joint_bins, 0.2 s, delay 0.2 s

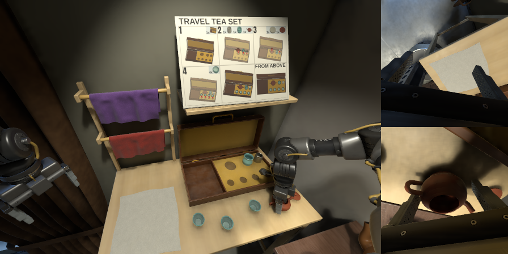R joints 91 62 -127 106 -70 -8 94, 354 -503 24, -20 -16 -97, 62 -78 0, 94. L joints 128 43 -126 123 -69 17 -147, 447 317 261, 0 0 -100, 75 -66 0, 110. Torso joints 786. Base. Head -14 35. Camera 135 -22 679, 79 -20 -58, -25 -97 0

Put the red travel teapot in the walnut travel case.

128 128 128 128 128 128 128 199 128 128 128 128 128 128 128 255 128 128 128 128 128 128
